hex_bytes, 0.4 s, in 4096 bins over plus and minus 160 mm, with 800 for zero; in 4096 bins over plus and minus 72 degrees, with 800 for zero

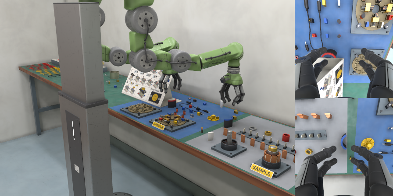R 421 504 1504, 0 100 0, -64 0 77, 36, tips 18 -26 146, 18 26 147, -18 26 147, -18 -26 146. L 125 502 1740, -1 100 -1, -77 -1 -63, 85, tips 18 51 147, 18 -51 147, -18 -51 147, -18 50 147. Base. Camera 641, 0 30 95, 100 2 0

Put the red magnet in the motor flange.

7F67F480B800800800B7E8008008008008008008008008008008008006BC5B09857FC801833523800800800800800800800800800800800800800800800
